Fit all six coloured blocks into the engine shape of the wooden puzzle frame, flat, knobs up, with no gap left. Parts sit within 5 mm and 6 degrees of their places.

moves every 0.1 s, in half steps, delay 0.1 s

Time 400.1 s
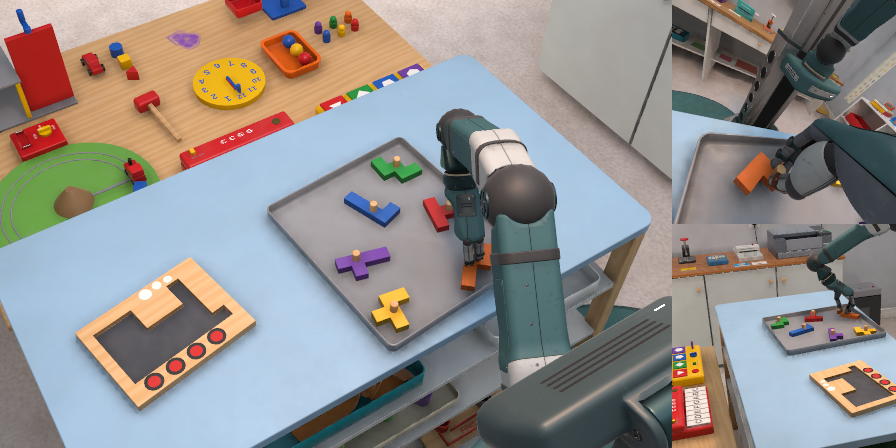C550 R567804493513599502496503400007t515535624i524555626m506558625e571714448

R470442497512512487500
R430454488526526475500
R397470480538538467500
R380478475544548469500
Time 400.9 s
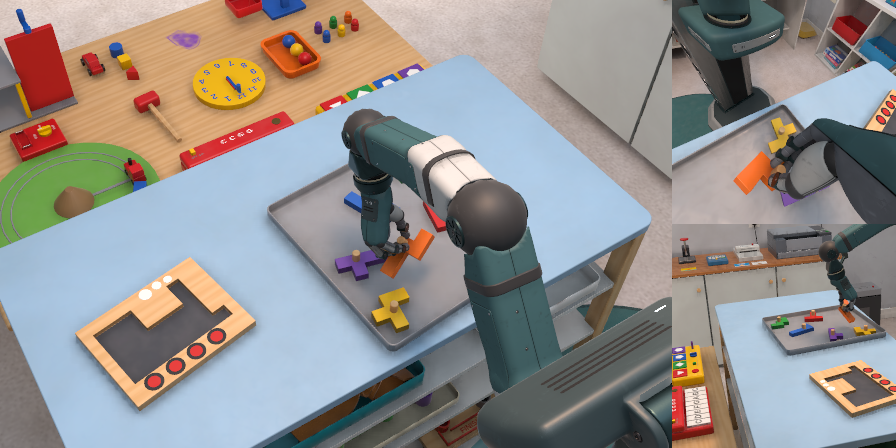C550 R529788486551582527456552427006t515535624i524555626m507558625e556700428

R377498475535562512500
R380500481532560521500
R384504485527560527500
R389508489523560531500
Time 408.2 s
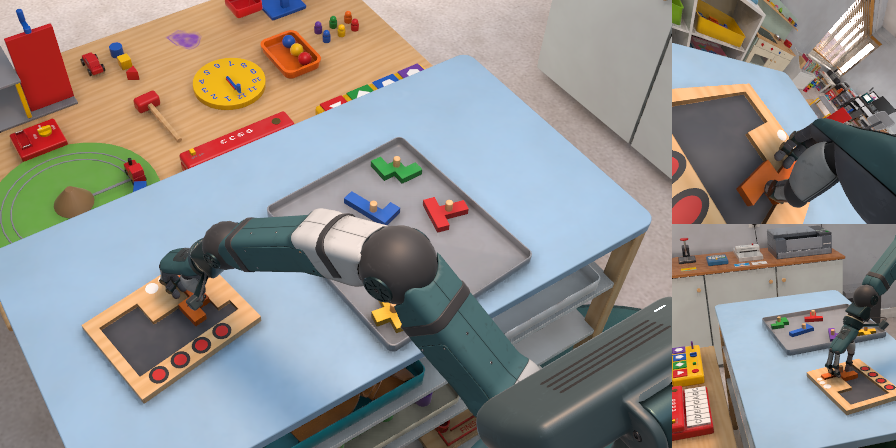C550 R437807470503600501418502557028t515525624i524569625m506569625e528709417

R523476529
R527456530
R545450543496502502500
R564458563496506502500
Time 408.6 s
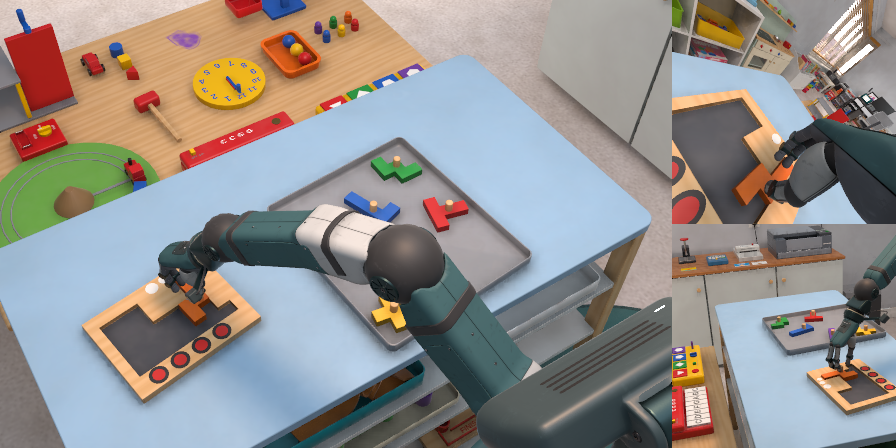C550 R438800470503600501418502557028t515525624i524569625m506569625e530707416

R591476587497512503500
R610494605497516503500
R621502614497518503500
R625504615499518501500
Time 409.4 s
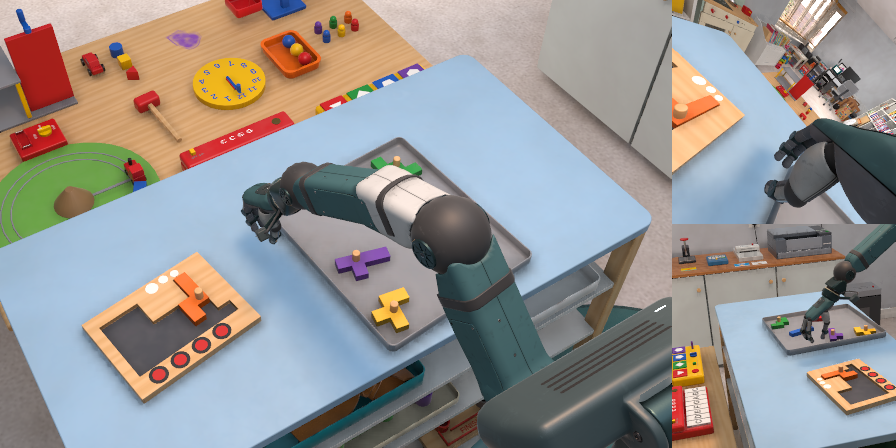C550 R474796501503600501437501578028t515525624i524569625m506569625e545702423

R632506610500518503500
R632506608500518503500
R632508605500518503500
R630508606500518503500
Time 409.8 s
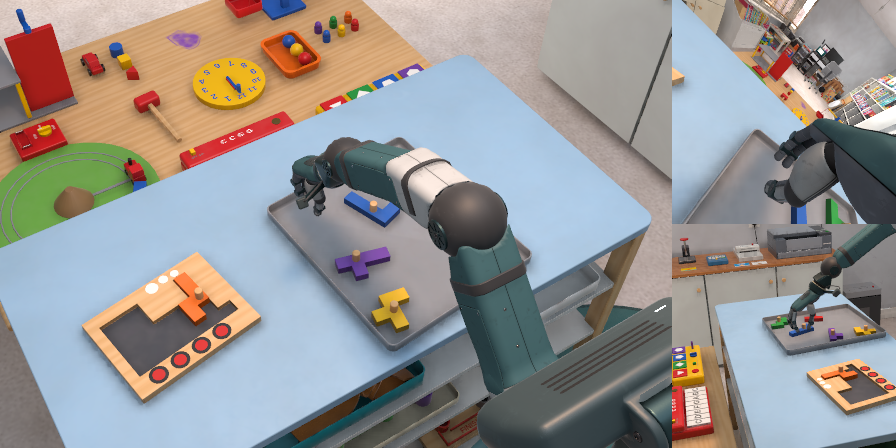C550 R494797519504600501451500587028t515525624i524569625m506569625e551704431

R630510603500518503500
R630510601499520504500
R630510598500518506500
R627510595502518504500
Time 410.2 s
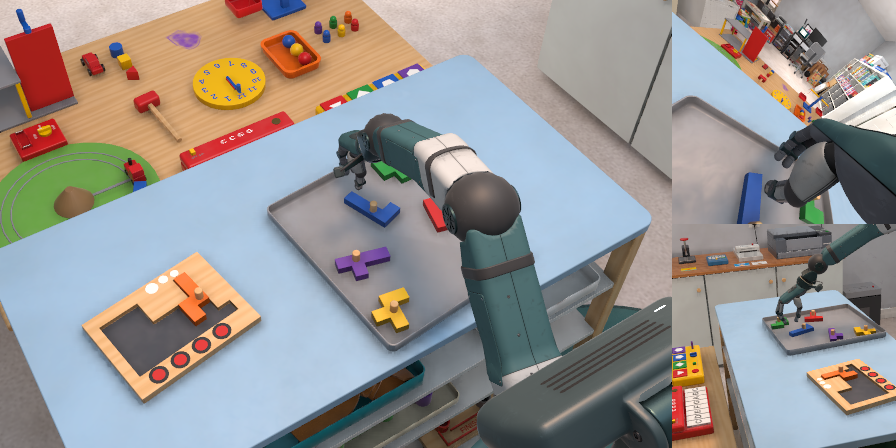C550 R515799538503600501465500594028t515525624i524569625m506569625e557709440

R615510584502516504500
R600510574500512506500
R585508558500508503500
R572506546500506503500
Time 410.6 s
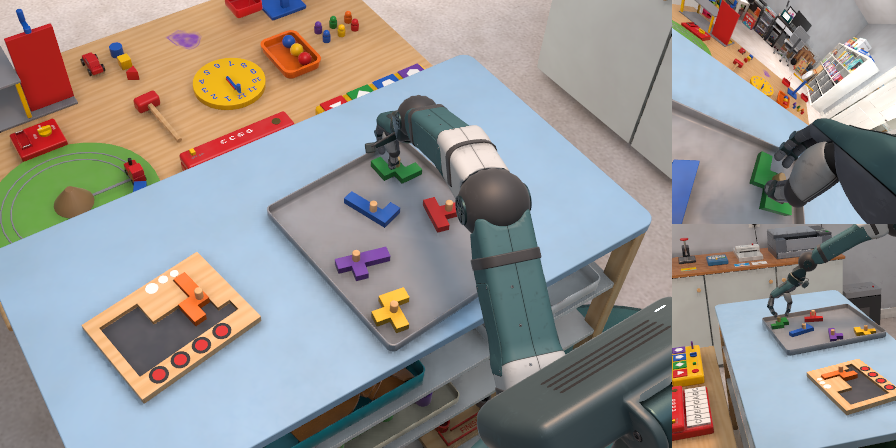C550 R532801552502600501477499597028t515525624i524569625m506569625e563717448

R551502530
R536502516
hold
hold
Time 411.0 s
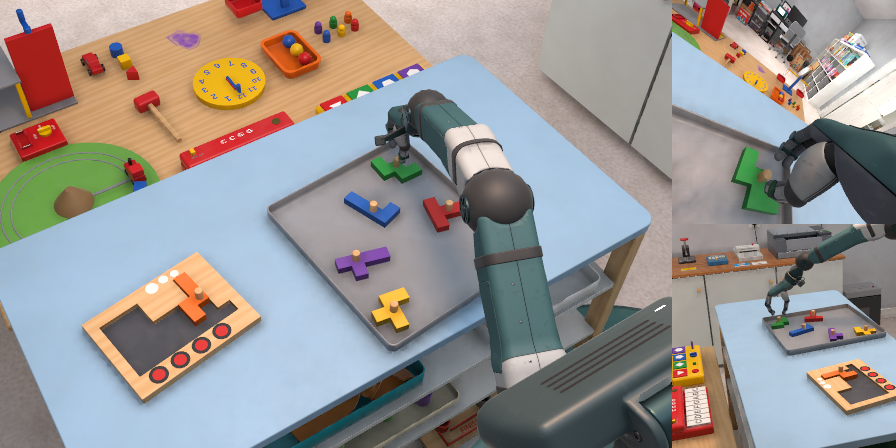C550 R536801556502600502480499598028t515525624i524569625m506569625e565720451

R526510510
R523518507499498504500
R525524509
R527526508
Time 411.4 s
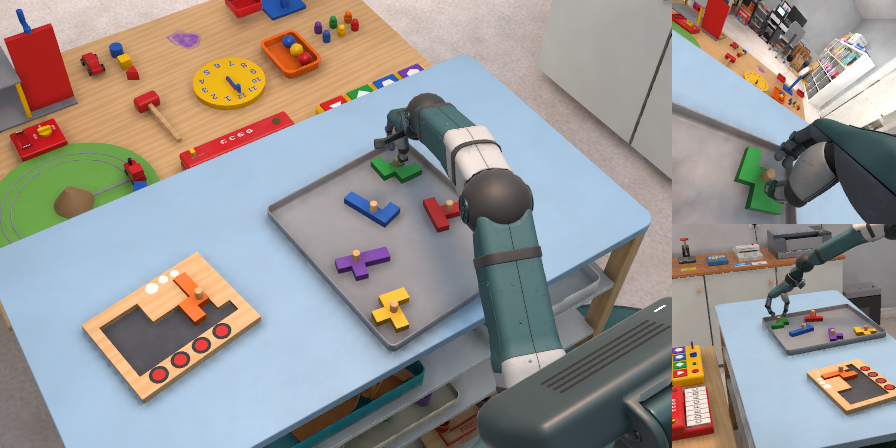C550 R535803556502600502480499598028t515525624i524569625m506569625e564720452

R529518510
hold
hold
R526504510t500505500i500495500m500495500
R526508510
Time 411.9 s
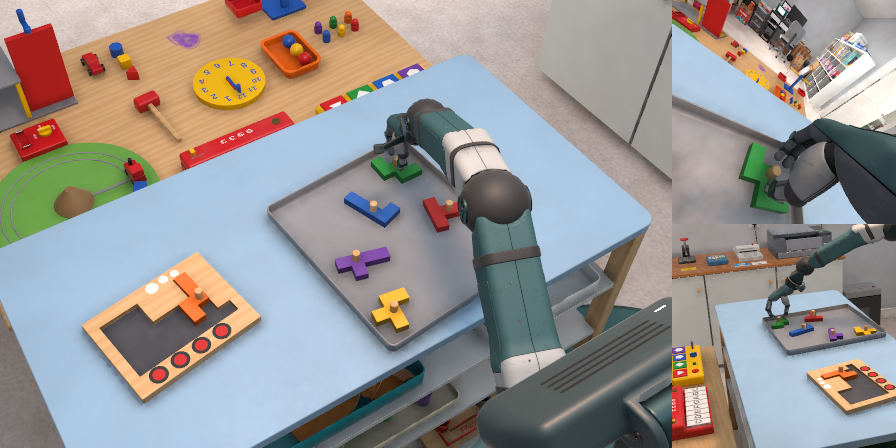C550 R535806555502600502480499598028t515525624i524569625m506569625e564722452

R526510510i500495500m500495500
Rt500504500i500495500m500495500
Rt500504500i500495500m500495500
R529504510t500504500i500495500m500495500
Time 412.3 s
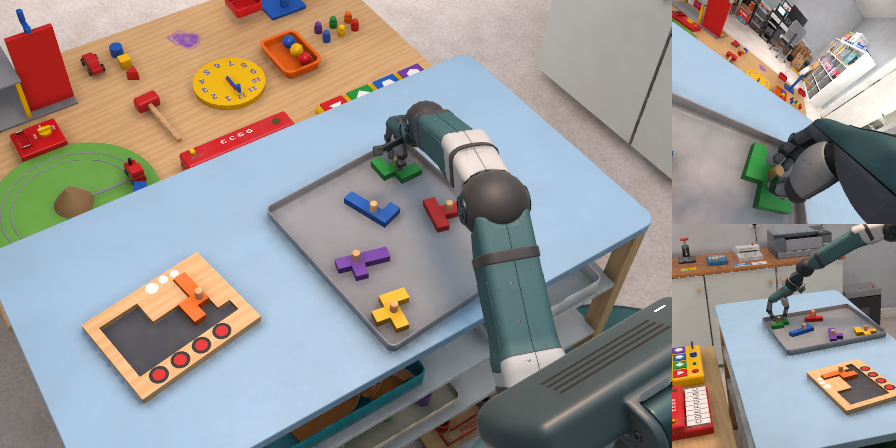C550 R535807555502600502480499598017t515530624i524562625m506562625e564722453

Rt500504500i500494500m500495500
Rt500504500i500494500m500495500
Rt500499500i499500500m500495500
Rt500503499i499497499m500499499
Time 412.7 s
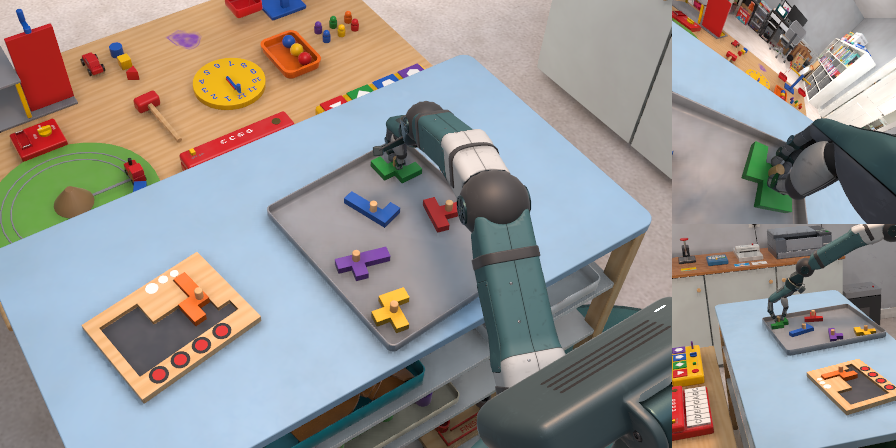C550 R535807555502600502480499598008t515533625i525557626m507557626e564722453

Rt500508498i499495498m500498498
Rt501510497
hold
Rm499497499
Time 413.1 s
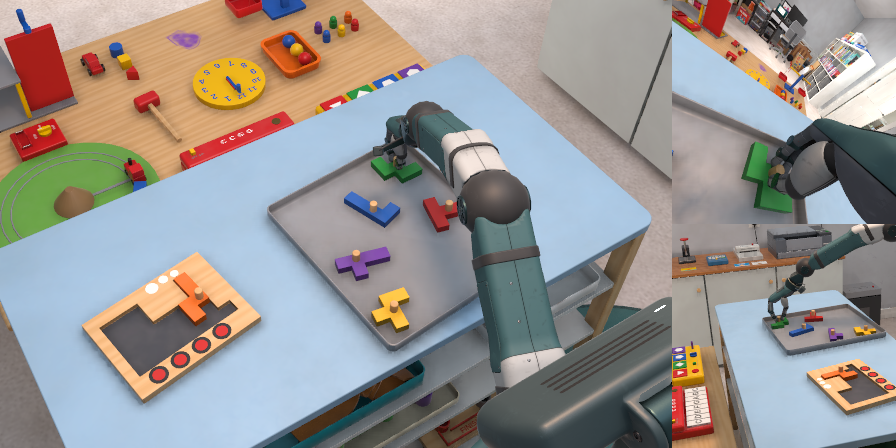C550 R535807555502600502480499598007t515534624i525557626m507556625e564722453

hold
Ri498495498
R526498510
R528478511
R530454508
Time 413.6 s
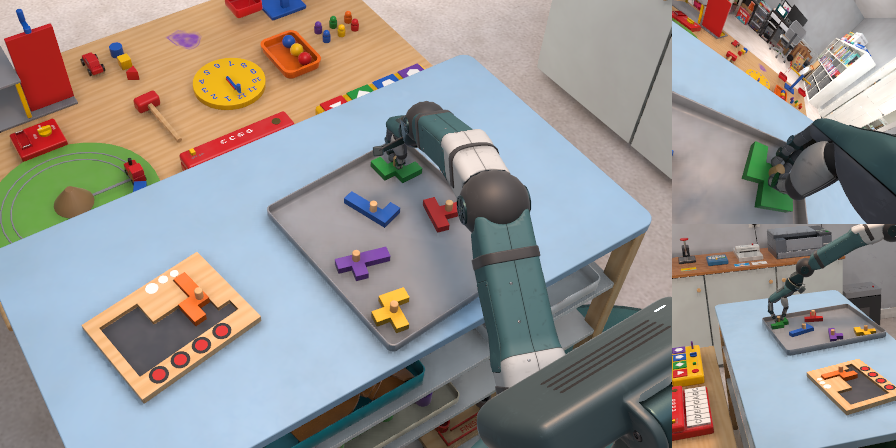C550 R535807555502600502480499598007t515535624i524557626m506555625e564722453

R535442494
R540446474
R550464438500498503500
R560482406500500503500
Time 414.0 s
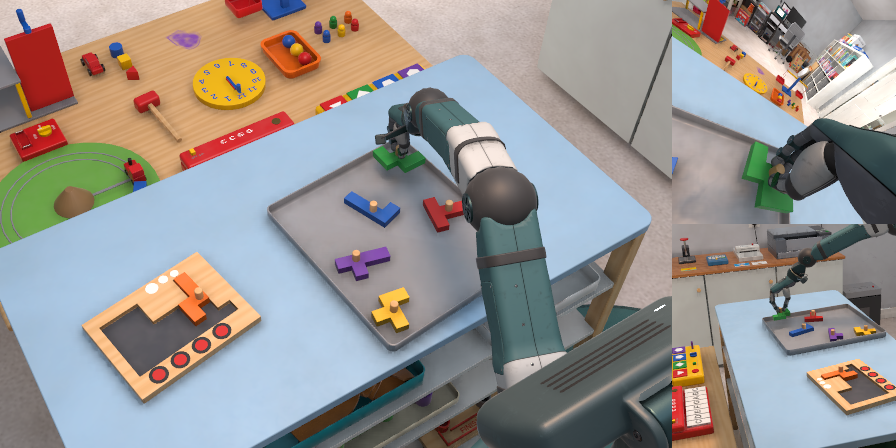C550 R536796552502600502480498598007t515535624i524558626m506555625e565715447

R565494389499500504500
R568500386499500504500t501509498i499493498
R568502386497500503500t501510497m500497498
R569504384497500503500i498492497
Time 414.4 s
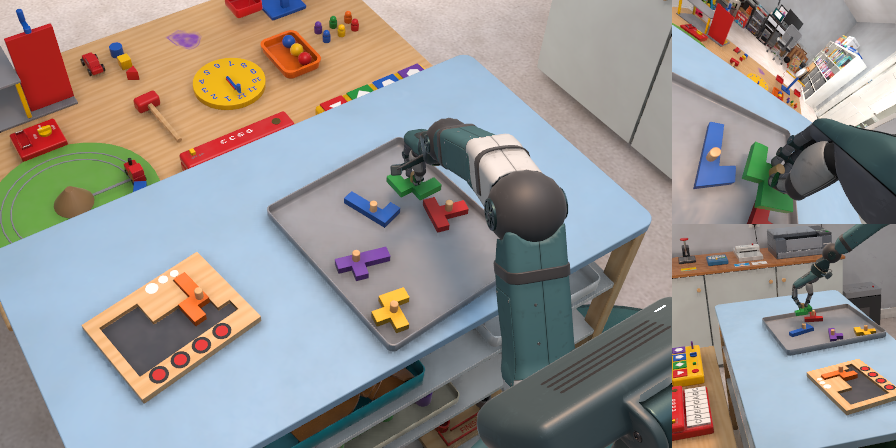C550 R543794528501600504482497598006t515535624i524557626m506555625e569698429

R568508386499500501500
R566512393499500501500
R561526417
R552540448
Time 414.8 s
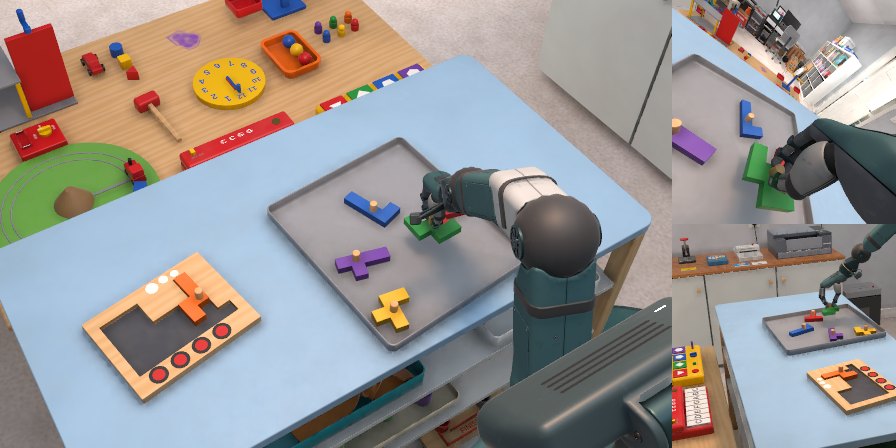C550 R549794502501600505483496598006t515535624i524557626m506555624e573688410

R544550478t501509498i499493498m500498500
R538550499t501507498i499494498m500499500
R536542508
R535530509
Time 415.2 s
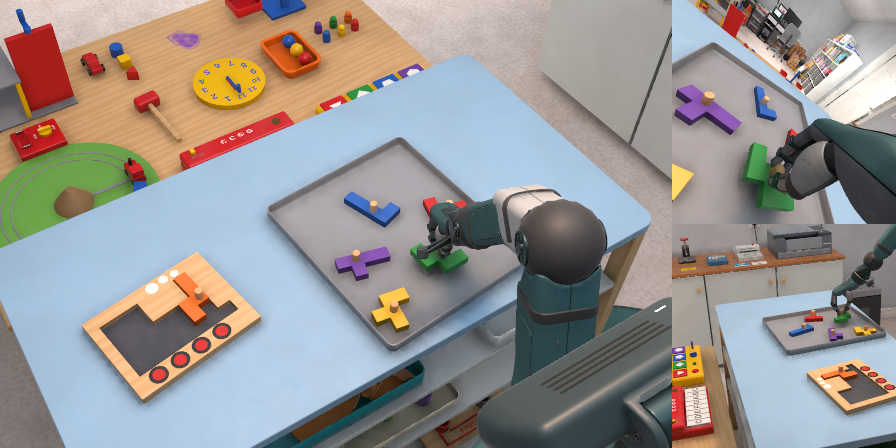C550 R552804494502600504483496599006t515535624i524557626m506555625e574688411

R534516507
hold
hold
hold
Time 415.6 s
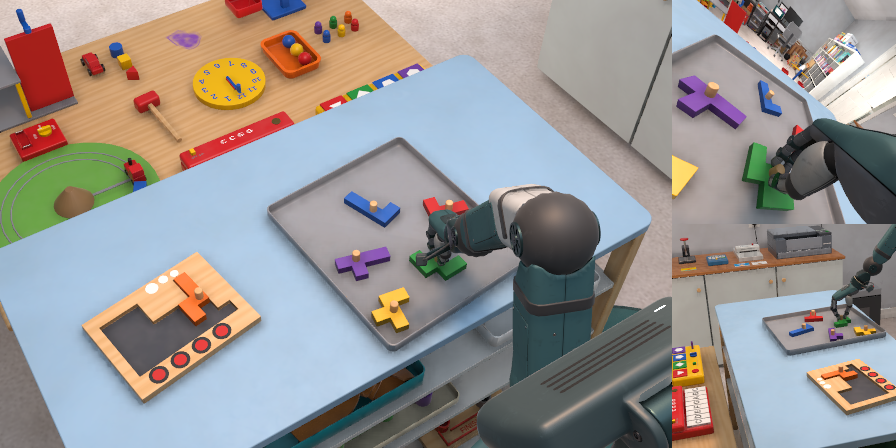C550 R552807494502600504483497599006t515535624i524557626m506555625e573689414

Rt501504499i499497499
Rt500501500i500499500m500499500
Rt500498500i500502500m500502500
Rt500496500i500504500m500505500
Rt500492500i500509500m500510500
Rt501494500i500508499m500509500
Rt501498500i499504499
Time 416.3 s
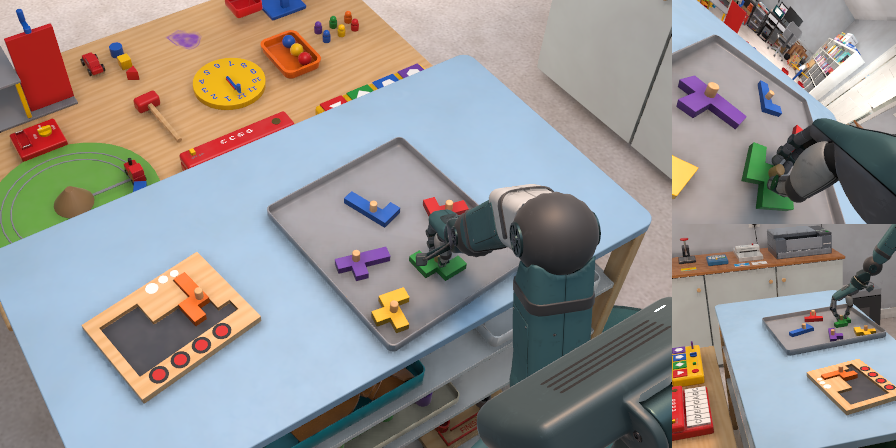C550 R552807494502600504483497599016t514530624i524562626m506561625e573689414

hold
Rm501500500
hold
hold
R536478508t500488500i500512500m500512500
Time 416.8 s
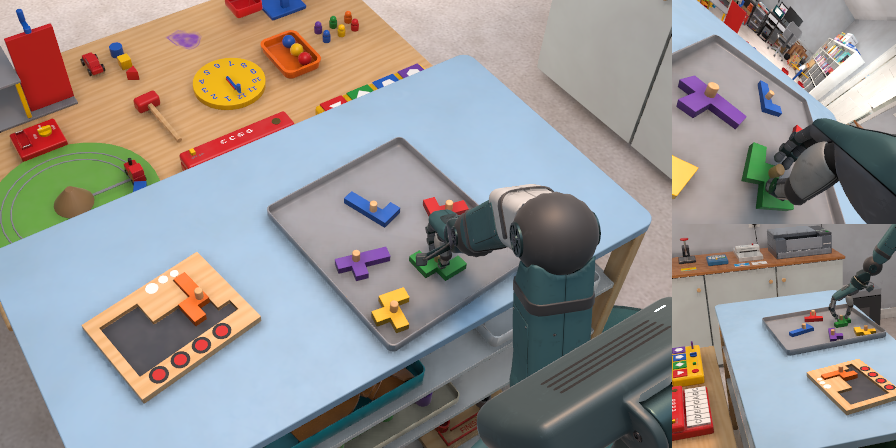C550 R552807494502600504483497599023t515528624i523566625m507566625e573689414

R534454507497498503500t500476500i500524500m500524500
R530444508487492496500t500468500i500532500m500532500
R525450511474482490500t500475500
R514464515457470483500
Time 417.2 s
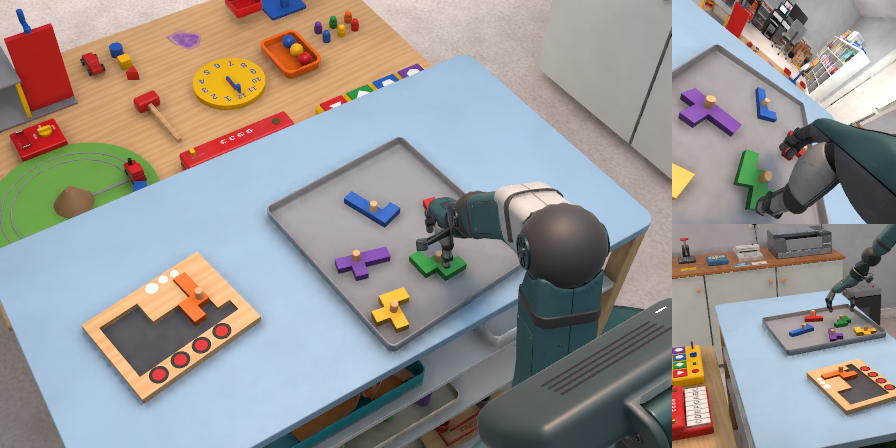C550 R551798493505600498480503598079t515500625i524595626m507594626e574687408

R504478514442462478500
R495492512439460481500
R489500509448464486500
R488504508459472492500
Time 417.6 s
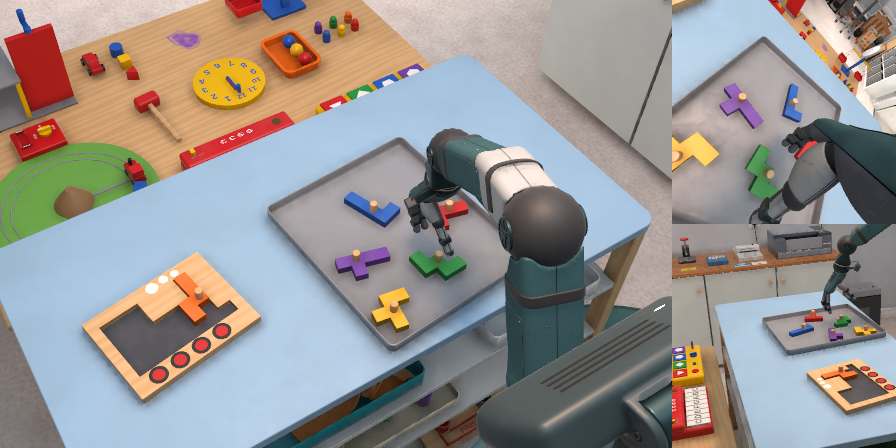C550 R547793493527589464461544581093t515493624i524601625m507601625e571691418

R489506506469480496500
R493506505483490501500
hold
hold
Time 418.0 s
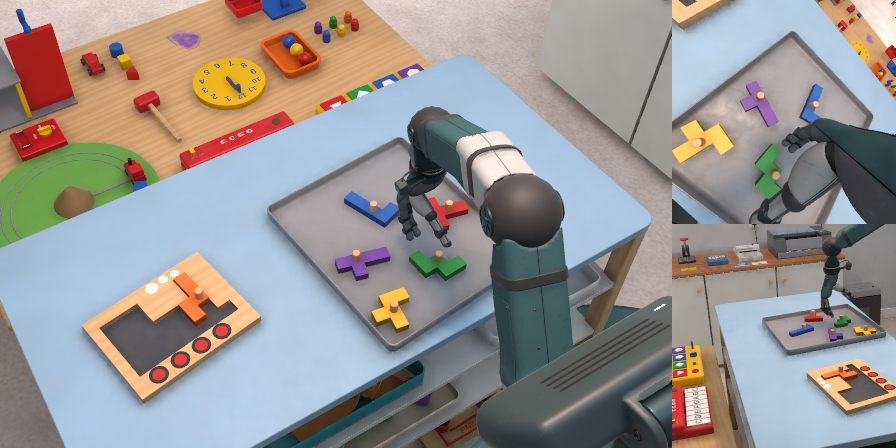C550 R545793493536580453455560566093t515492624i524601625m507601625e567697428

hold
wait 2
R500502503
R497502500
hold
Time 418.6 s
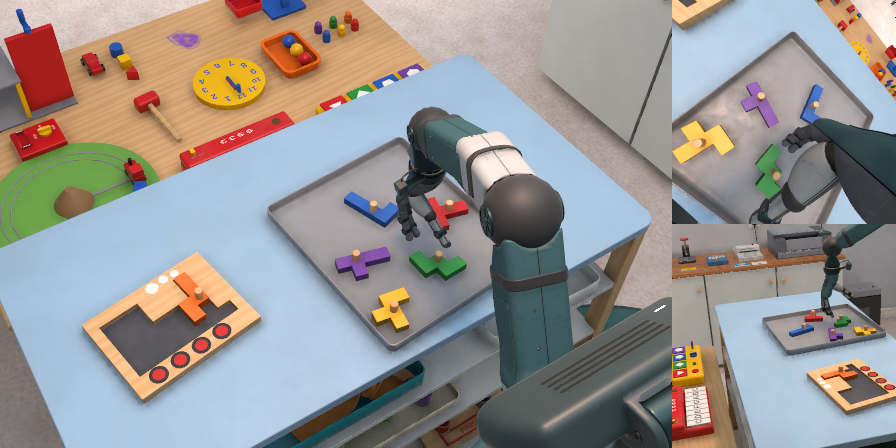C550 R545793493536580453455559566093t515492624i524601625m507601625e567697428

R500502503
hold
hold
R500526503497502503500
R500548503497504506500
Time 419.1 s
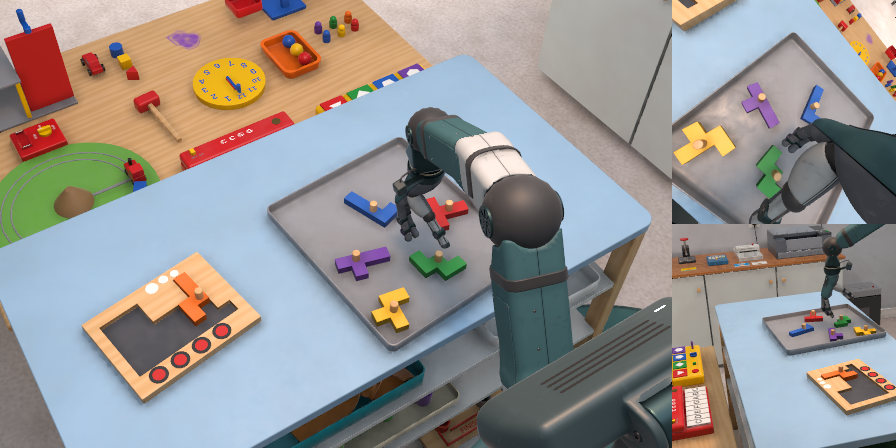C550 R544794492536580453455559567093t515492624i524601625m507601625e566697428

R500554506499504504500
R501544501
R507528493499494504500
R512512484499482504500
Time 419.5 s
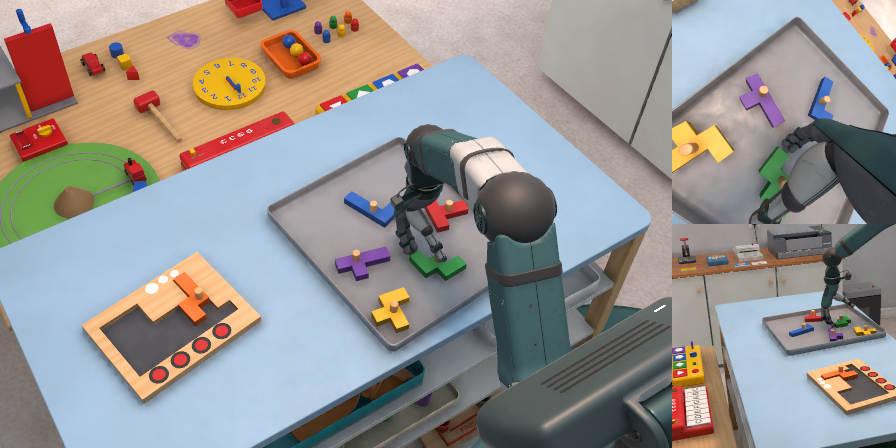C550 R544804492535580452456560567093t515492624i524601625m507601625e565700432

R517502475499466504500
R522502469499454504500
R527502467497446503500
R530502470497442503500
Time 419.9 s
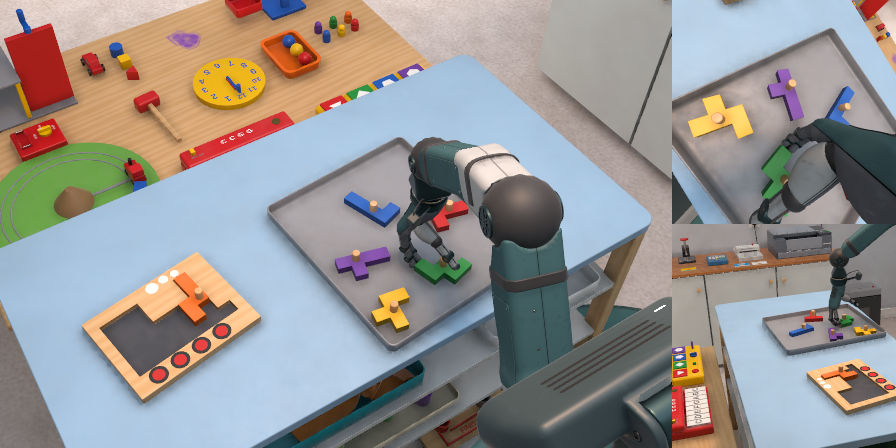C550 R549804486548580463440560552093t515492624i524601625m507601625e566697428

R530502476497448503500
R527502482497456503500
R522502490497468503500
R515502495499478504500
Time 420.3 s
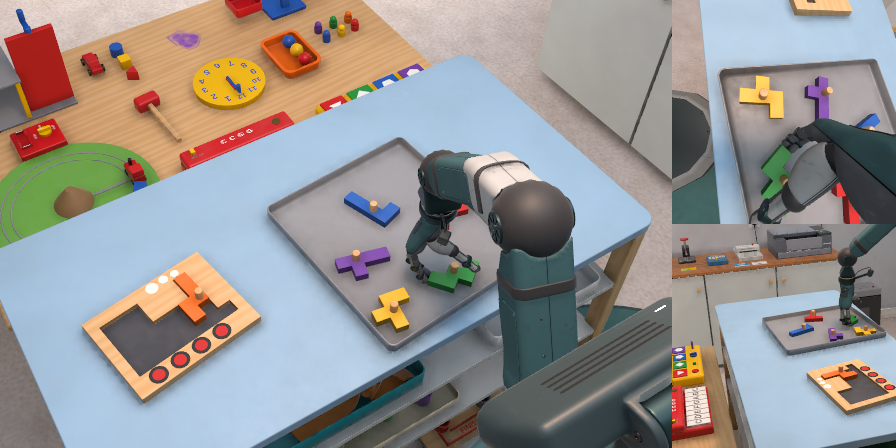C550 R555804481558579482425561527093t515492624i524601625m507601625e568694423

R503502500499488504500
R495502503
R493502505
hold
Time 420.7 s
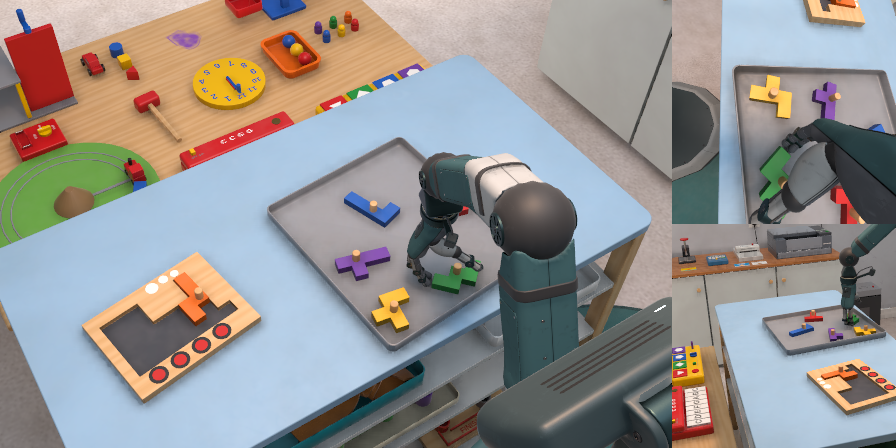C550 R555804481560579487424561521093t515492624i524601625m507601625e569693421

hold
hold
R502480504t500513500i500487500m500488500
R500458506499502504500
R505452507505512507500t500511500i500489500m500488500
